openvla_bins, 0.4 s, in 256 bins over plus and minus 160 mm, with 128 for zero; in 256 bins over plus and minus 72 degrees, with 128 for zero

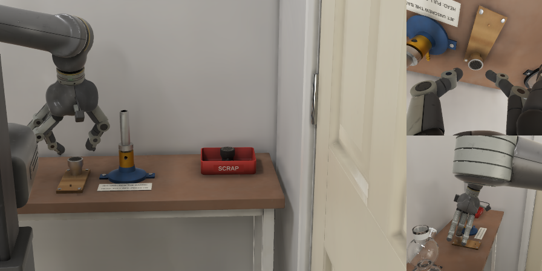R -296 20 1550, -6 81 58, -96 11 -26, 47, tips 0 -36 176, 30 125 157, 0 34 178, -30 122 159. Camera 570, -1 -95 -31

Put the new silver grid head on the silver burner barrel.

127 129 128 128 129 129 78 128 128 128 128 128 128 128 128 128 128 128 128
